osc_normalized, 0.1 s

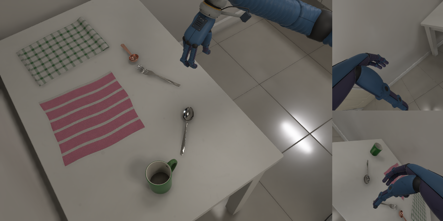R 567 -846 213, -2 0 -100, 98 20 -2, 56, tips 15 0 143, 24 70 142, 6 71 142, -9 31 70. L 712 -30 303, 0 0 -100, -100 0 0, 116, tips 15 27 139, 23 -111 142, 6 -111 142, -10 -112 137. Camera 991 -325 994, -25 -46 -85, -84 54 -5

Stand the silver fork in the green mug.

[0.035, -0.078, -0.063, -0.002, 0.003, 0.044, 0.31, 0.000, 0.022, 0.001, 0.000, 0.000, 0.000, 0.000, 0.000, 0.000, 0.000, 0.000, 0.000, 0.000, 0.000, 0.000, 0.000, 0.000, 0.000, -1.00, 0.000, 0.000, 0.000, 0.000, 0.000, 0.000, 0.000, 0.000, 0.000, 0.000, 0.000, 0.000]
